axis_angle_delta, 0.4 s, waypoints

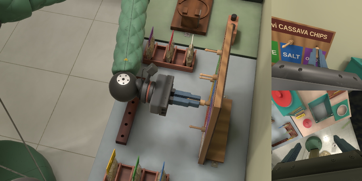R 694 -257 1227, 0 0 -100, 0 -100 0, 110. L 784 280 1029, 98 19 0, 19 -98 0, 7. Base. Camera 901 -349 1950, -25 52 -81, 90 43 -1

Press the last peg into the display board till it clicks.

right position: 0.0 0.0 0.0
left position: 0.4 0.1 -0.1; rotation: -0.98 -0.18 -0.07 0.5; gripper: 0.0
base: 0.0 0.0 0.0
